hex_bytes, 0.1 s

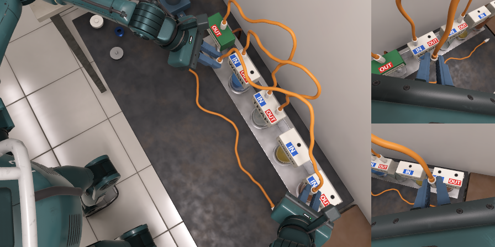R 271 897 51, 44 67 59, 81 -2 -58, 13. L 69 900 364, 72 68 -13, -22 4 -97, 13. Base. Camera 1140, 0 97 23, 100 0 0

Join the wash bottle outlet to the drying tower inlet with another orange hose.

86681A84D7BE827859FFA8BD81189A8B482474EFF3800800800
